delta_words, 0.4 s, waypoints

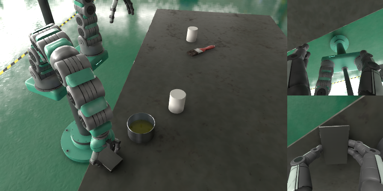R -145 679 410, 1 100 1, 62 -1 78, 58, tips 0 -38 145, 12 38 146, -12 38 146. L -115 368 1039, 0 100 0, -61 0 -79, 126, tips 0 75 145, 12 -74 147, -12 -74 147. Camera 707, 0 66 75, 100 0 0

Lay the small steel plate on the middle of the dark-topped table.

R right 16 up 72 away 36 cw 1 tipleft 1 close 14t500534489i500472493m500472493 L down 1 tipaway 0
